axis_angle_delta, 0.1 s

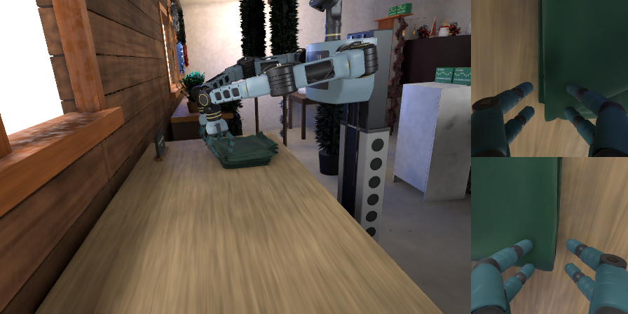R 543 -188 63, -16 -1 -99, 99 6 -16, 42, tips 18 -29 131, 19 29 131, -19 29 131, -19 -29 131. L 530 17 65, -16 -1 -99, -98 -7 16, 42, tips 19 29 131, 19 -29 131, -19 -29 131, -19 29 131. Base. Camera 674 1158 412, -16 -94 -31, -98 19 -6

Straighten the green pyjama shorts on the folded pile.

right position: 0.0 0.0 1.5; rotation: 0.19 -0.98 0.02 1.1; gripper: 4.2; thumb: 0.0 0.0 0.0; index: 0.0 0.0 0.0; middle: 0.0 0.0 0.0; ring: 0.0 0.0 0.0
left position: 0.0 0.0 1.4; rotation: -0.12 -0.99 -0.01 1.4; gripper: 4.2; thumb: 0.0 0.0 0.0; index: 0.0 0.0 0.0; middle: 0.0 0.0 0.0; ring: 0.0 0.0 0.0
base: 0.0 0.0 0.0
